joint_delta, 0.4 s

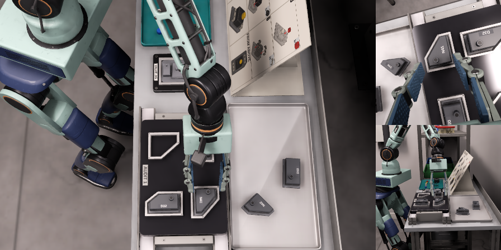R joints -12 29 -36 111 -2 28 50, 508 -242 120, 17 -38 -91, -92 -40 0, 56. Torso joints 374. Camera 571 -528 1229, -13 34 -93, 94 35 0

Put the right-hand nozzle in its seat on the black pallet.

R530454557482493515385500
